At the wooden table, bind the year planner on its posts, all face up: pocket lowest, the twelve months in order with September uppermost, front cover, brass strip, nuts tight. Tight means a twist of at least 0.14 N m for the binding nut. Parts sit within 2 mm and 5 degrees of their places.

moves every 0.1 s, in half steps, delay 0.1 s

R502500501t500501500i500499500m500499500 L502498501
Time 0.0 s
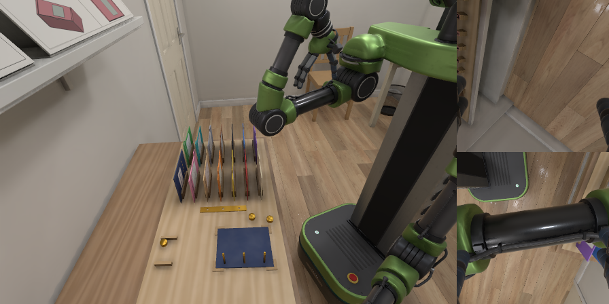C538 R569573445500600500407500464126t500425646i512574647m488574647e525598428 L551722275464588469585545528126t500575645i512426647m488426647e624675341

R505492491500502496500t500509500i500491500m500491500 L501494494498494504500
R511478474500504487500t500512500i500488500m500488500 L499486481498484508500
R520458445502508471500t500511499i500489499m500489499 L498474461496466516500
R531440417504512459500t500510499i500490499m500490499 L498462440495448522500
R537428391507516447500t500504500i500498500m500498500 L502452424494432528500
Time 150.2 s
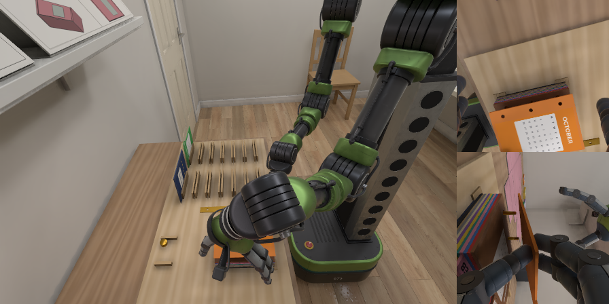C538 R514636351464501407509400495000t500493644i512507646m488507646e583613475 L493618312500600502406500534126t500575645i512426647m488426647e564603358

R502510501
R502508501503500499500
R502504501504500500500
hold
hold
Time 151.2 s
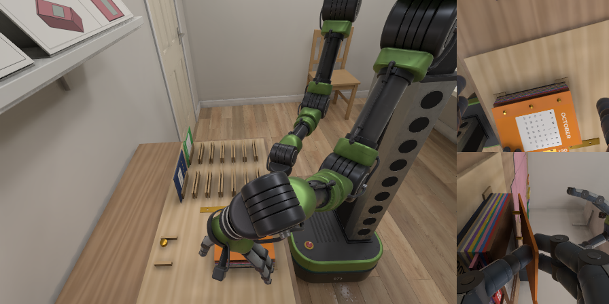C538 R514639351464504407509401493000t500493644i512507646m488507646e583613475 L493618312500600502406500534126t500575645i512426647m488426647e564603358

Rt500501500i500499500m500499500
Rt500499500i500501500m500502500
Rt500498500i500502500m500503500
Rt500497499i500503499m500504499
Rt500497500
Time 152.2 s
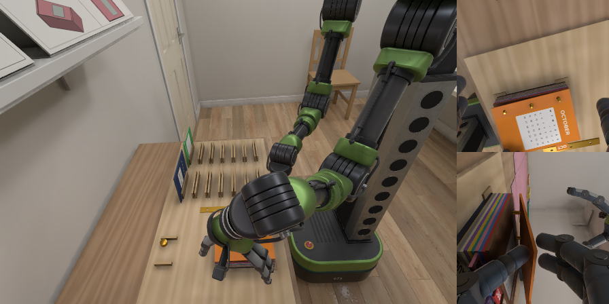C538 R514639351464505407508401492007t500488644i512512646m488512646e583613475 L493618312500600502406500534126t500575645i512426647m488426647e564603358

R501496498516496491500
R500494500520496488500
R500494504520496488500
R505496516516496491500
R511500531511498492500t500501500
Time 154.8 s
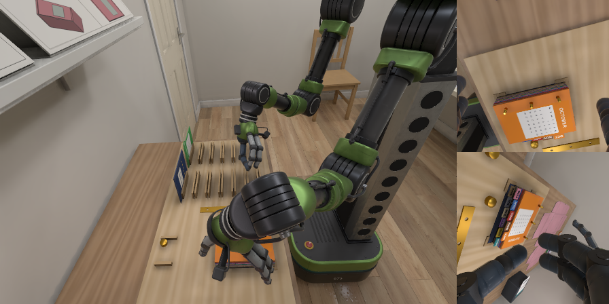C538 R503616394506554416556429458011t500485645i512514646m488513646e571612482 L493618312500600502406500534126t500575645i512426647m488426647e564603358

R395498634528460528500
R398498634528460528500
R398498634528460528500
R398498634527458530500
R398498634529458531500
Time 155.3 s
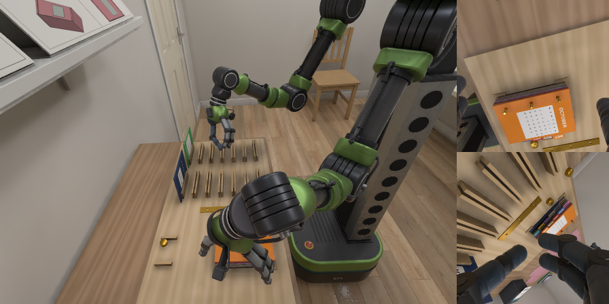C538 R483617419515570430578448465011t500485645i512514646m488513646e560608485 L493618312500600502406500534126t500575645i512426647m488426647e564603358

R398498634529458531500
R399498632527460530500
R399498632527460530500
R400498628527462530500
R406500622526462527500
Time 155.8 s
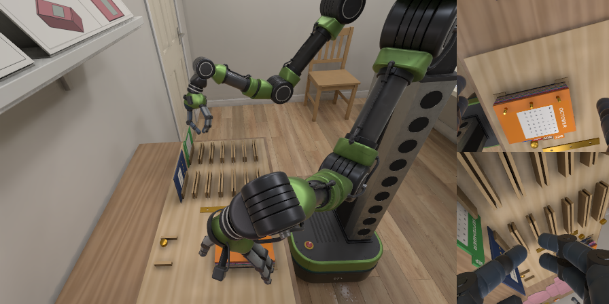C538 R459617450516586452596475486011t500485645i512514646m488513646e544599493 L493618312500600502406500534126t500575645i512426647m488426647e564603358

R421506606522468523500
R440514584517474518500
R457524561512482515500
R471530541510488512500
R484540526
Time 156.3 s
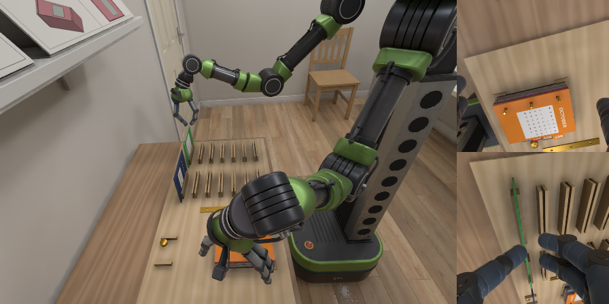C538 R446620467513593466599487502011t500485645i512514646m488513646e538594498 L493618312500600502406500534126t500575645i512426647m488426647e564603358

R493548512
R499550506
R501544503
R503530504
R504514502
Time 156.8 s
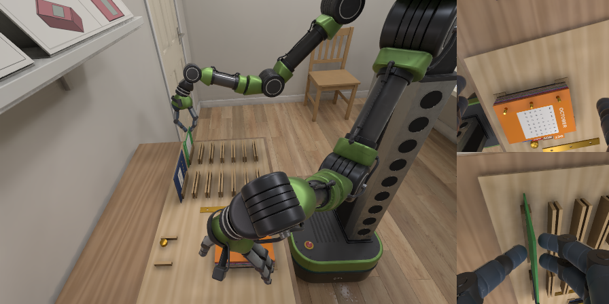C538 R444630469511594468599489503011t500485645i512514646m488513646e539595499 L493618312500600502406500534126t500575645i512426647m488426647e564603358

hold
hold
hold
Rt500504500i500496500m500496500
hold
Rt500504500i500496500
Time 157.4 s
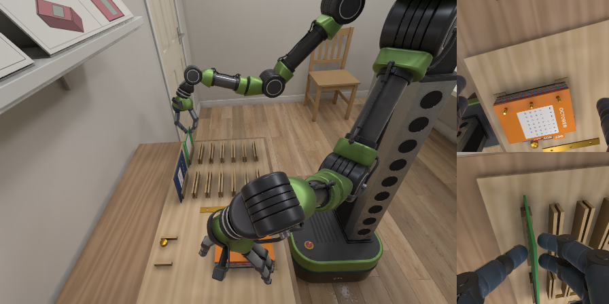C538 R444631469511594468599489503008t500487645i512512646m488511646e539596499 L493618312500600502406500534126t500575645i512426647m488426647e564603358

Rt500504500i500496500m500496500
Rt500504500i500496500m500496500
Rt500505500i500496500m500496500
R502488501t500501500i500499500m500499500
R502468501t500508496i500494497m500494497
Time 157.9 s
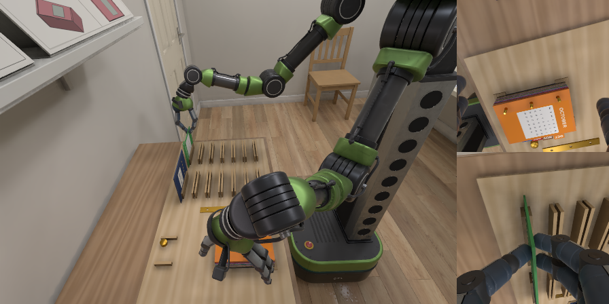C538 R444631469511594468599489503000t500491646i512508647m488508647e539596499 L493618312500600502406500534126t500575645i512426647m488426647e564603358

R501438503498500499500t500516491i500488494m500488494
R501410503496504498500t500520488i500485492m500484492
R503382504492508494500
R503356504489510490500i500485493m500483492
R512346490485516485500t500518490
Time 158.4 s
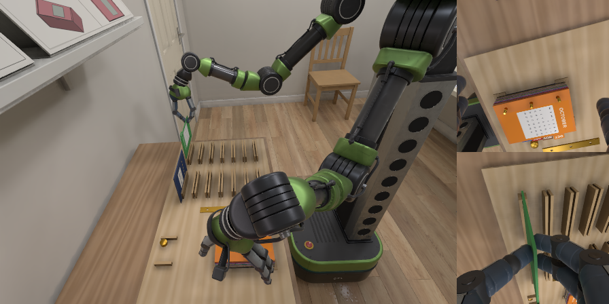C538 R444615469512593465599487500000t500493644i512507646m488508646e536593499 L493618312500600502406500534126t500575645i512426647m488426647e564603358

R529354466479522480500
R554392431473530474500
R577444401468534472500
R594490378465536468500
R601516370463536467500
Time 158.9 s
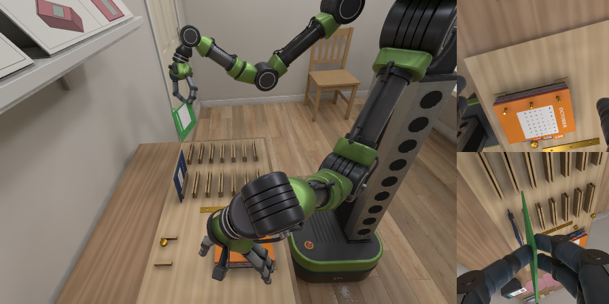C538 R453592456517583446595471485000t500493644i512507646m488507646e531586496 L493618312500600502406500534126t500575645i512426647m488426647e564603358

R604526367463536467500
R604528367465536468500
R605528366465538468500
R605528366465538468500
R605528366465538468500
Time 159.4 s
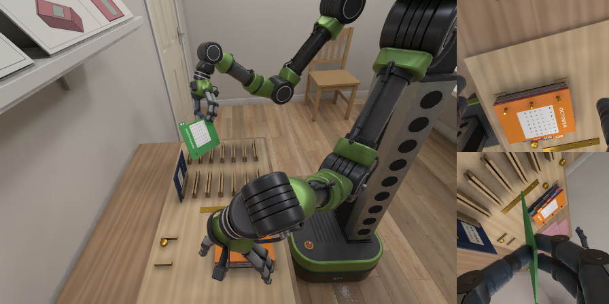C538 R477597423515559421577442471000t500493644i512507646m488507646e550602488 L493618312500600502406500534126t500575645i512426647m488426647e564603358

R605528366463536467500
R605528366463536467500
R605528366463536467500
R606528364465536468500
R608530365465538468500
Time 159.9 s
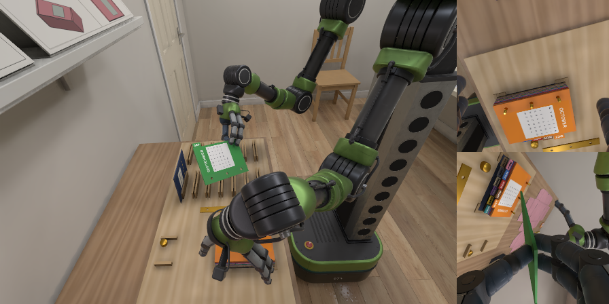C538 R498603394503535406552419472000t500493644i512507646m488507646e569612484 L493618312500600502406500534126t500575645i512426647m488426647e564603358

R604534363463538467500
R598542362461540466500
R577558364461542466500
R548578371460544465500
R520596390461540466500
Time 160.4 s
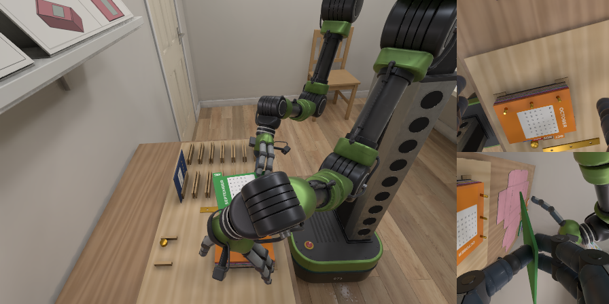C538 R515611367482513402526405483000t500493644i512508646m488507646e581615482 L493618312500600502406500534126t500575645i512426647m488426647e564603358

R498606415468534472500
R489600444476524481500
R488584471488514489500
R494558490
R496530498498502499500t500517491m500483491
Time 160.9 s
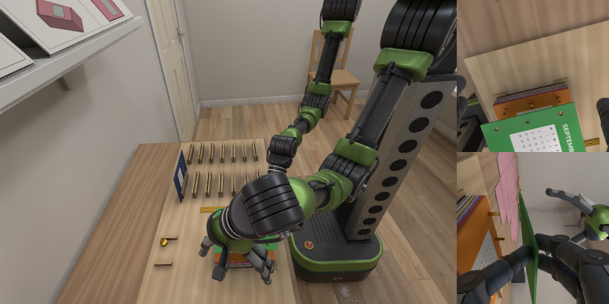C538 R515631352464499407508400498000t500493644i512508646m488507646e583614477 L493618312500600502406500534126t500575645i512426647m488426647e564603358

hold
hold
R501500503
hold
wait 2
R501502503504502502500
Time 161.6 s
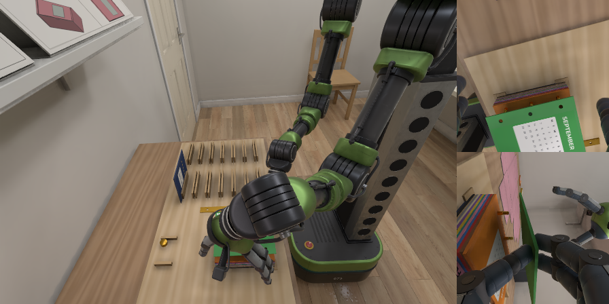C538 R514634352464499407508400498000t500493644i512508646m488507646e583614476 L493618312500600502406500534126t500575645i512426647m488426647e564603358

R501506503507502504500
R502508501507502504500
R504510502505502503500
R504512502
R503512504
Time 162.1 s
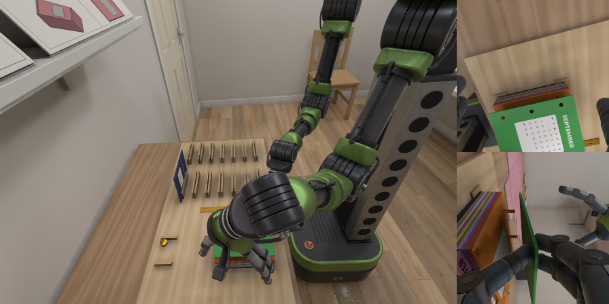C538 R514636352463502407509401494000t500493644i512508646m488507646e583614476 L493618312500600502406500534126t500575645i512426647m488426647e564603358

R501512503
R502512501
R502510501504500502500
R502506501506500501500
hold
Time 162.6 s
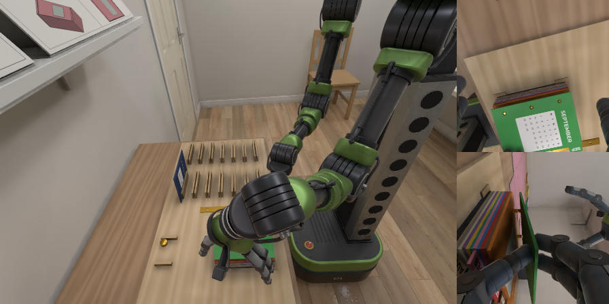C538 R514639352463503407510401493000t500493644i512508646m488507646e583614475 L493618312500600502406500534126t500575645i512426647m488426647e564603358

hold
hold
hold
Rt500509496i500492496m500491496
Rt500501500i500499500m500499500
Rt500499500i500501500m500502500
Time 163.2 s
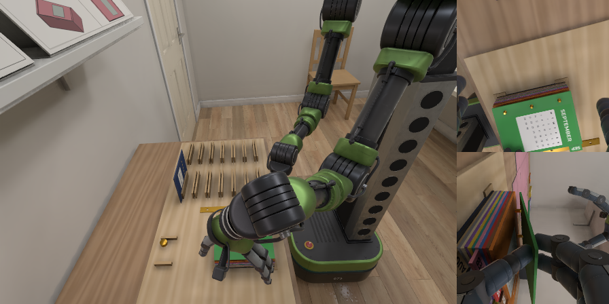C538 R514639352463505407510401491000t500493645i512508646m488507646e583613475 L493618312500600502406500534126t500575645i512426647m488426647e564603358

Rt500498500i500503500m500503500
Rt500497499i500503499m500503499
Rt500497500i500503500m500503500
Rt500497500i500502500
hold
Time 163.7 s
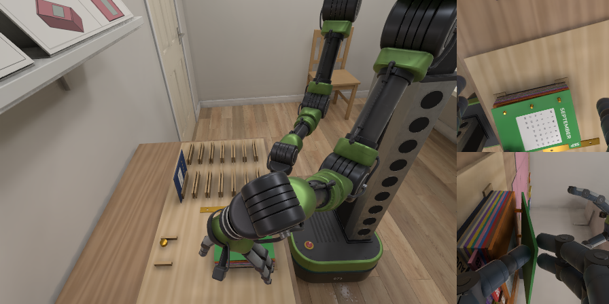C538 R514639352463505407510401491005t500489644i512512646m488511646e583613475 L493618312500600502406500534126t500575645i512426647m488426647e564603358

R502500501503498499500t500498500
R502500501505498496500t500498500
R500498500511496492500
R498494499516496486500
R502492505520494483500
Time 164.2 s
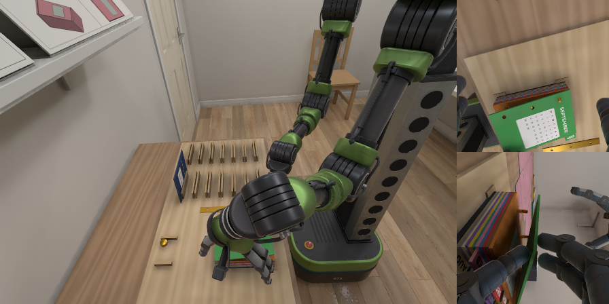C538 R514639352464510407507401487007t500488644i512513646m488512646e582613474 L493618312500600502406500534126t500575645i512426647m488426647e564603358

R506494519518496487500
R512498533514496491500
R517500545509498496500t500501500
R518502548
R517502545504500497500
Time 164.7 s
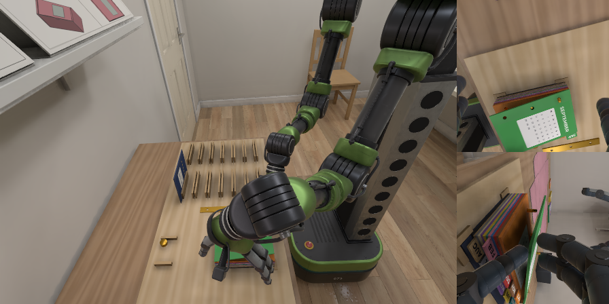C538 R516639357468522408500403476008t500487644i512513646m488512646e582613475 L493618312500600502406500534126t500575645i512426647m488426647e564603358

R514502534m500501500
R509500521t500499501i500501500
Rt500498501m500501500
Rm500501500
hold
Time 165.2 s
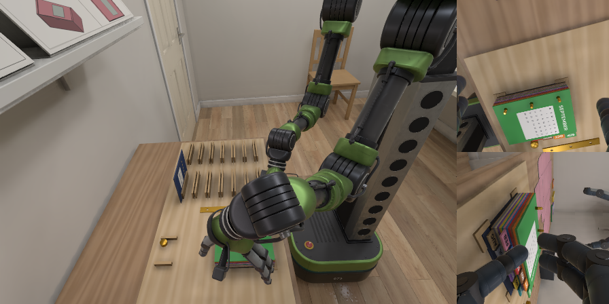C538 R518640362468524408499403475010t500486645i512513646m488513646e584615480 L493618312500600502406500534126t500575645i512426647m488426647e564603358

hold
R502484508504494505500
R503470515509488509500
R503446524514478516500
R500428534520470522500
R493416544526460527500
R484414552529456531500
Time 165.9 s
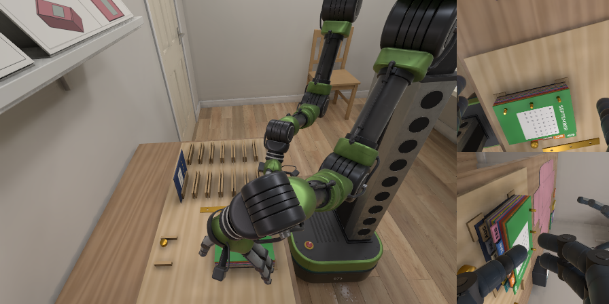C538 R518633365476528407509406469011t500486645i512513646m488513646e584615480 L493618312500600502406500534126t500575645i512426647m488426647e564603358

R466422559531452532500
R451434562532452533500
R430448567532452533500
R412464571531452535500
R396476576531452535500
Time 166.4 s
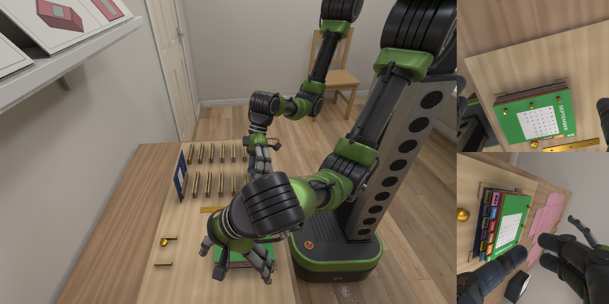C538 R509617379500548412546422457011t500486645i512513646m488513646e571610476 L493618312500600502406500534126t500575645i512426647m488426647e564603358

R386486578531452535500
R381490580532452533500
R381492580534452534500
R381490580533452536500
R381492580533452536500
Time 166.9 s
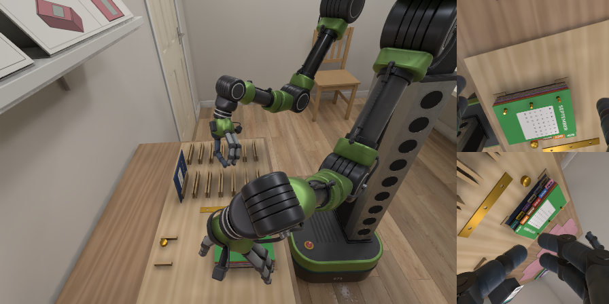C538 R487615393514566427574444463011t500486645i512513646m488513646e557602474 L493618312500600502406500534126t500575645i512426647m488426647e564603358

R381492580531452535500
R382492578531454535500
R385492577531454535500
R391494574530456534500
R408502562525462529500
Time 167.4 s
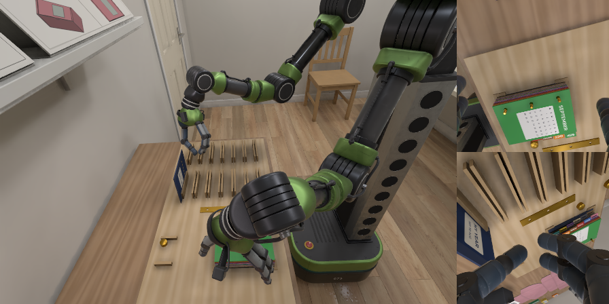C538 R459614412517586452596474486011t500486645i512513646m488513646e538587474 L493618312500600502406500534126t500575645i512426647m488426647e564603358

R426510549520470522500
R447520535516480517500
R464528526511486513500
R480540517
R493546510502496505500
